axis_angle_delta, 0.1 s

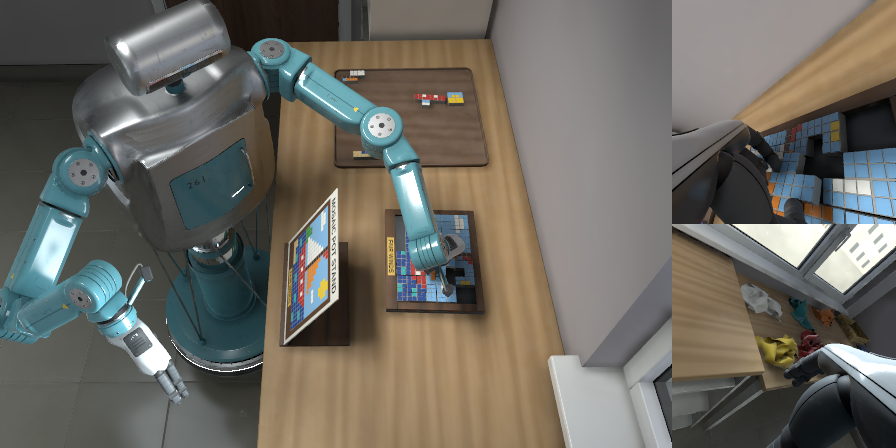R 474 -329 230, 0 0 -100, 100 0 0, 96, tips 15 -12 123, 21 106 124, 4 106 125. L 573 324 41, -25 0 -97, 1 -100 0, 22, tips 17 -21 107, 17 -71 108, 7 -45 63. Base. Camera 1015 -354 1299, -45 36 -82, 65 76 -2

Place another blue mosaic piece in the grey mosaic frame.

right position: 0.0 0.0 0.0
left position: 1.0 0.2 -0.2; rotation: 0.02 -1.00 0.01 5.2; gripper: 0.6; thumb: 0.0 -0.9 -0.3; index: 0.1 0.9 -0.4; middle: 0.0 0.1 0.1
base: 0.0 0.0 0.0
